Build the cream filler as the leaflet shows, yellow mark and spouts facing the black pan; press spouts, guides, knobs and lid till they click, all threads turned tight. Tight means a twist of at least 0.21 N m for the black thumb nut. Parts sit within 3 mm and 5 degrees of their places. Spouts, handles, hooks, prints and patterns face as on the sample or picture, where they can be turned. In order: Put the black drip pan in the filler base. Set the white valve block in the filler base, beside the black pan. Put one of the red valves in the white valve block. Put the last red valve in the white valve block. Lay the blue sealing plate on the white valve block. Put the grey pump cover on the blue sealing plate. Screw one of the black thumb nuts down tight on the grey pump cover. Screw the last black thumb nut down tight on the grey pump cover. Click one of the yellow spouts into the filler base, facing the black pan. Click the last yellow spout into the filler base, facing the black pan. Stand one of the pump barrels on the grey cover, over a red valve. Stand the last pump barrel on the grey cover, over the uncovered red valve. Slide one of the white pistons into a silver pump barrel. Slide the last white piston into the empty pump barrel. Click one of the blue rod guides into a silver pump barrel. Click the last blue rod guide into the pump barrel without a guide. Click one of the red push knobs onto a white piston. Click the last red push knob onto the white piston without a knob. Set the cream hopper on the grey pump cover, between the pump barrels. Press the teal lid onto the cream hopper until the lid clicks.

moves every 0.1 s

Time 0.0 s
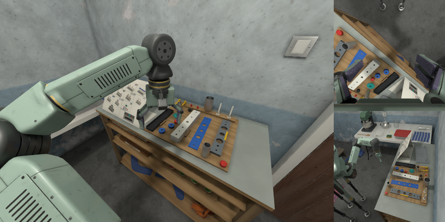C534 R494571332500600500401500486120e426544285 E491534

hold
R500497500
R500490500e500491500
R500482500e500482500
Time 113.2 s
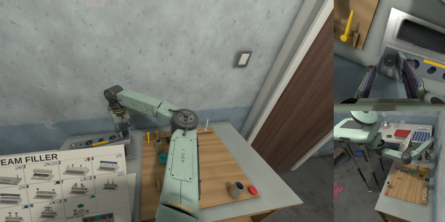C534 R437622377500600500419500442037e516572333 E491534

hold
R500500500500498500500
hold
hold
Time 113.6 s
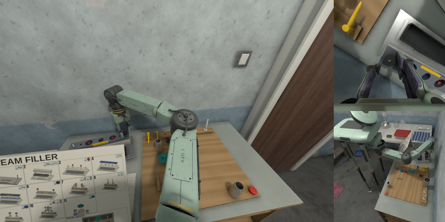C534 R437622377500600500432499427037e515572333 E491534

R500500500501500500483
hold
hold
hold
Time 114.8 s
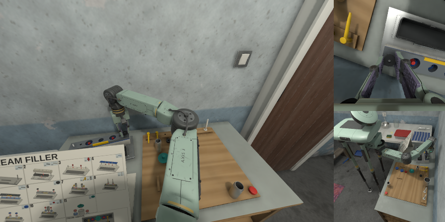C534 R437622377500600501410500455027e516572333 E491534

R500500500499558500500
R500500500500558500500
R500500499500559500500
R500500499500558500500
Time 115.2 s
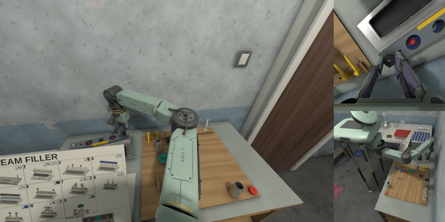C534 R437622377500600501409500541027e516570333 E491534

R500500499500558500500
R500500499500558500500
R500500499500558500500
R500500499500559500500
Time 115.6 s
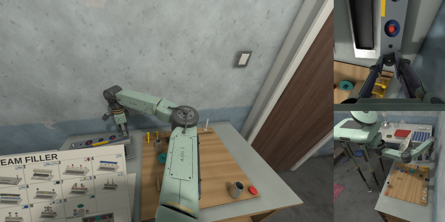C534 R437622376500600500472500596027e516568332 E491534

R499500499500558500500
R499500499500559500500
R499500500500558500500
R499500500500558500500
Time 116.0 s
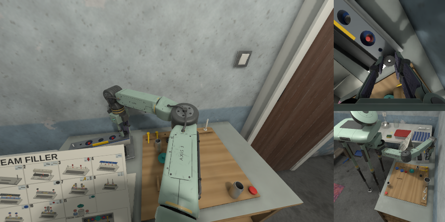C534 R437622376500600500547500588027e515565332 E491534

R499500500500558500500
R499500500500559500500e499495499
R499500500500558500500
R499500500500558500500
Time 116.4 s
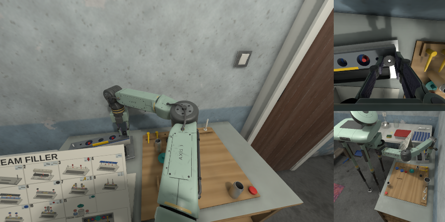C534 R437622376500600500600500509027e515562331 E491534

R499500501500558500500
R499500501500558500500
R499500501500558500500
R500500501500558500500
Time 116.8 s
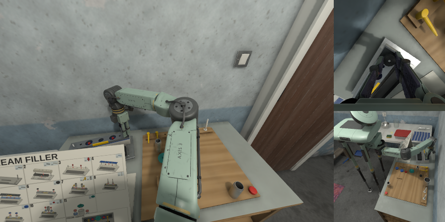C534 R437622377500600500571500430027e514558330 E491534

R500500501500558500500
R500500501500558500500
R500500501500555500500
R500500501500533500500
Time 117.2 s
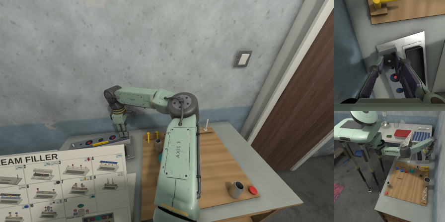C534 R437622377499600500493500400027e514553329 E491534

R500500501500511500500
R500500501500502500500
hold
hold
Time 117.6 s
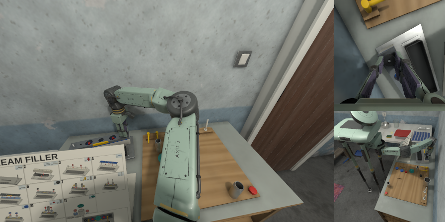C534 R437622377499600500482500402027e513552328 E491534

R500500501500499500510
Re501503501
hold
hold
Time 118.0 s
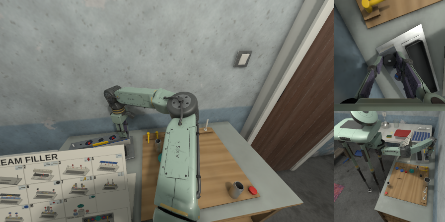C534 R437622377499600500483500401037e514553329 E491534

R500500500500496500500
R500500499500476500500
R500500500500454500500
R500500500500444500500
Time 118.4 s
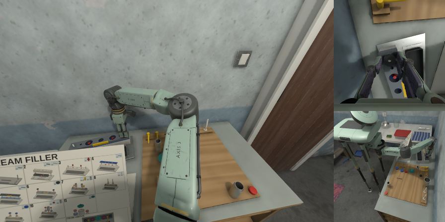C534 R437622377499600500507500400037e514555329 E491534

R500500500500442500500
R500500499500442500500
R500501500500441500500
R500501500500441500500
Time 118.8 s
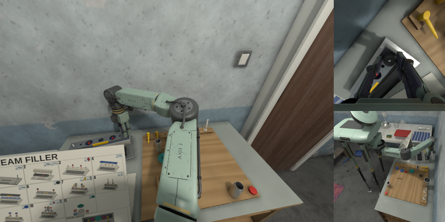C534 R437622376500600499581500441037e515560330 E491534

R499500500500441500500
R500500499500442500500
R500500499500442500500
R500500500500442500500
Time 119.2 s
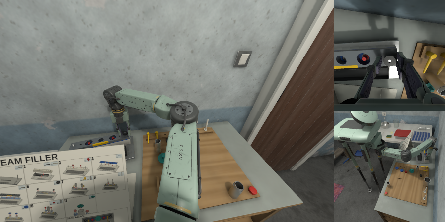C534 R437622376500600499593500536037e515563331 E491534

R500500500500442500500
R500500500500442500500
R501500500500442500500
R500500500500442500500
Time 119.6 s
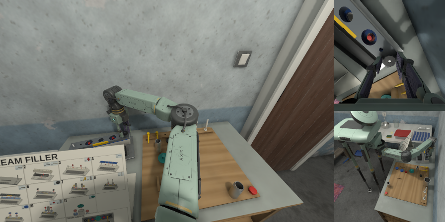C534 R437622376501600500532500595037e515566332 E491534

R500500500500442500500
R500501500500442500500
R501500500500441500500
R501500500500442500500
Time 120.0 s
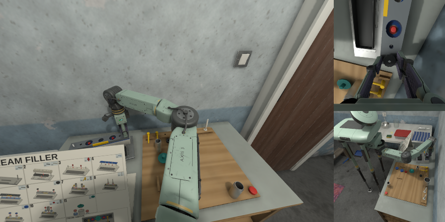C534 R437622376500600500448500585037e516569332 E491534

R500500500500442500500
R500500500500441500500
R500500501500441500500
R500500501500442500500
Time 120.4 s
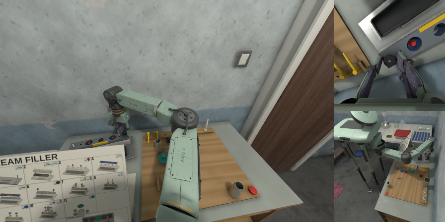C534 R437622376500600501401500514037e516571333 E491534

R500500500500442500500
R500500500500442500500
R500500500500446500500
R500500500500466500500
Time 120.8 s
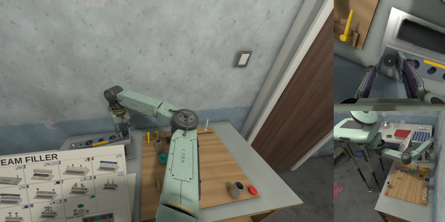C534 R437622376499600500425500434037e516573333 E491534

R500500500500489499500
hold
R500500500500500500500
hold
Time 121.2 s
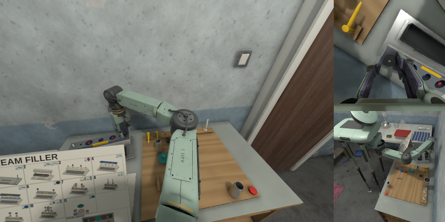C534 R437622377500600500432500427037e516573333 E491534

R500500500500500500483
hold
hold
hold
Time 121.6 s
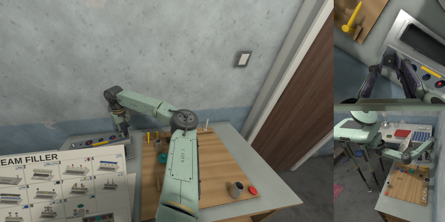C534 R437622377500600500432500427029e516573333 E491534

hold
hold
hold
R500500500500500500490
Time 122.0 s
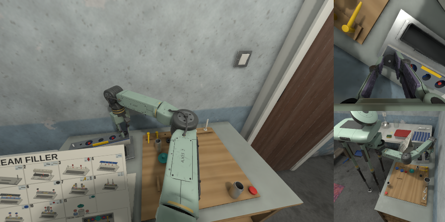C534 R437622377500600500432500427027e516573333 E491534

R500500500500504500500
R500500500500524500500e500501500
R500500500500546500500
R500500500500556500500
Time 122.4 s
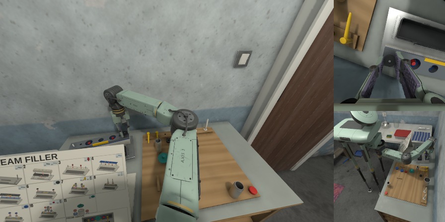C534 R437622377500600500411500455027e516572333 E491534

R500500500500558500500
R500500500500558500500
R500500500500558500500
R500500500500558500500
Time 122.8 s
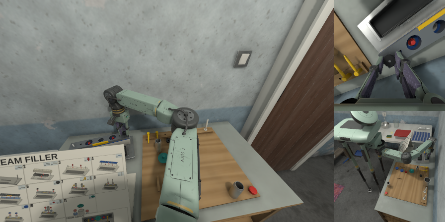C534 R437622376500600500408500540027e516570333 E491534

R500500500500558500500e500498500
R500500500500559500500
R500500500500559500500
R500500500500558500500
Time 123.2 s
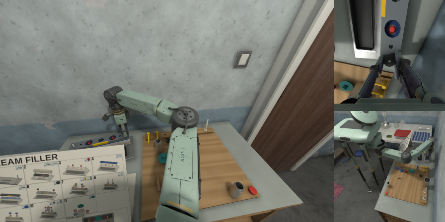C534 R437623376500600500472500596027e516569332 E491534

R500500500500559500500
R500500500500557500500
R500500500500557500500
R500500500500558500500
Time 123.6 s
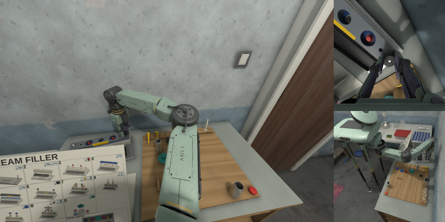C534 R437623376500600500556500583027e516566332 E491534

R500500500500559500500
R500500500500558500500
R500500500500559500500
R500500500500558500500
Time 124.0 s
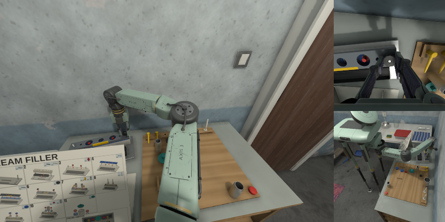C534 R437623376500600500599500511027e515562331 E491534

R500500500500559500500
R500500500500558500500
R500500500500559500500e498495499
R500500500500558500500
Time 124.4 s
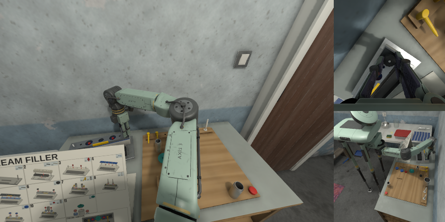C534 R437623377500600500571500430027e515559330 E491534

R500500500500558500500
R500500500500559500500
R500500500500553500500
R500500500500534500500
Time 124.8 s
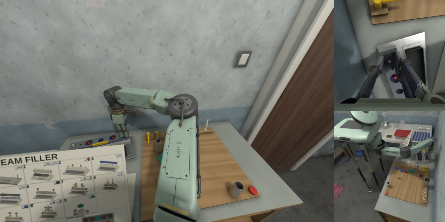C534 R437623377500600500494500400027e514555329 E491534

R500500500500512500500
hold
hold
R500500500500500500510
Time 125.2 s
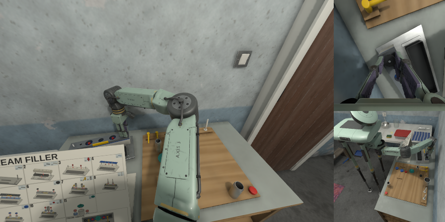C534 R437623377500600500483500401027e514554329 E491534

hold
hold
hold
R500500500500496500500
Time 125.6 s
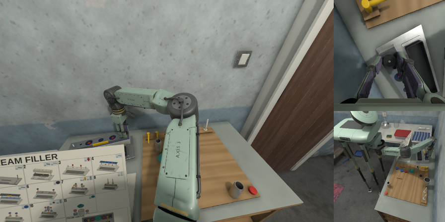C534 R437623377500600500484500401037e514554329 E491534

R500500500500475500500
R499500500500453500500
R500500500500444500500
R500500500500442500500
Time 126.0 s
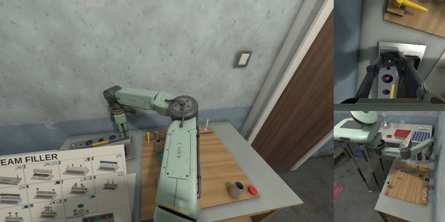C534 R437622377500600500539500408037e514557330 E491534

R500500500500441500500
R500500500500442500500
R500500500500441500500
R500500499500442500500
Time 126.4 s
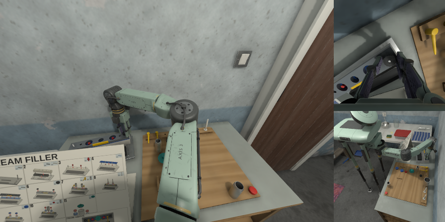C534 R437622376500600500599500483037e515561331 E491534

R500500500500442500500
R500500500500442500500
R500501500500442500500
R500500500500442500500
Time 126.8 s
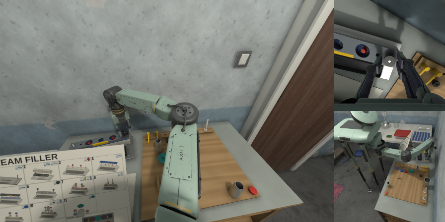C534 R437623376500600500576500565037e515565332 E491534

R500500499500442500500
R500500500500442500500
R500500500500441500500
R500500500500443500500
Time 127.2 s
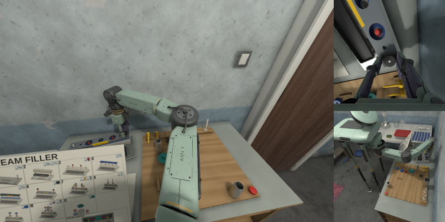C534 R437622376500600500510500599037e516567332 E491534

R501500500500442500500
R501500500500441500500
R500500500500442500500
R500501500500442500500
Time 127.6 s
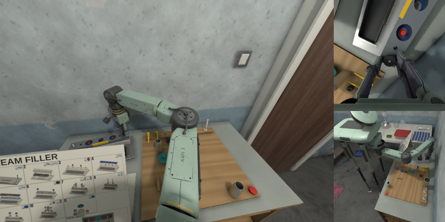C534 R437622376500600500422500563037e516570332 E491534

R500500501500442500500
R500500501500442500500
R500500500500443500500
R500500500500442500500
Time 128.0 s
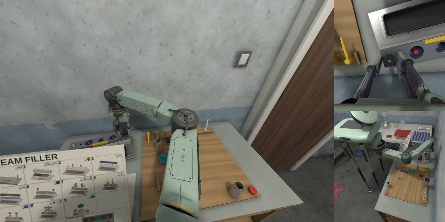C534 R437623377500600500400500492037e516572333 E491534

R500500500500441500500
R500500500500446500500
R500500500500466500500
R500500500500488500500
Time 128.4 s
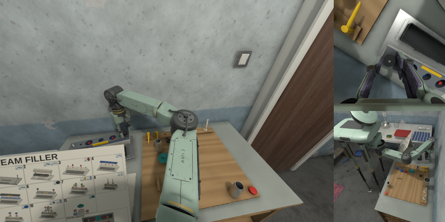C534 R437623377500600500432499427037e516573333 E491534

hold
hold
R500500500501501500483
hold
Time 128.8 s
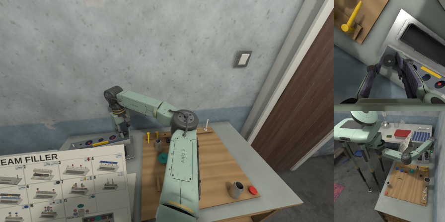C534 R437623376500600500432500426034e516573333 E491534

R500500500500500500500
hold
hold
hold
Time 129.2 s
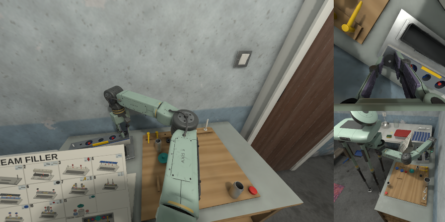C534 R437623377500600500432500426028e516573333 E491534

hold
hold
R500500500500504500500
R500500500500525500500
